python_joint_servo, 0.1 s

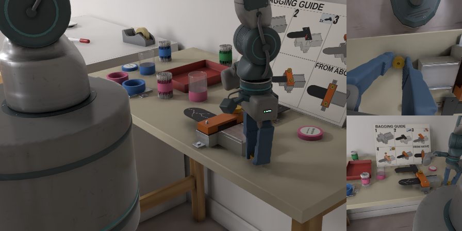R joints 32 46 127 0 8 -1, 377 -216 21, -1 0 -100, 51 86 0, 26. Torso joints 255. Camera -360 -749 514, 63 67 -40, 71 -70 -6
arm.servo_j([0.557, 0.796, 2.211, -0.005, 0.136, -0.019])
arm.gripper.move(0.026)
torso.move(0.255)

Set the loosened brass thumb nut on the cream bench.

arm.servo_j([0.558, 0.813, 2.207, -0.008, 0.120, 0.034])
arm.gripper.move(0.015)
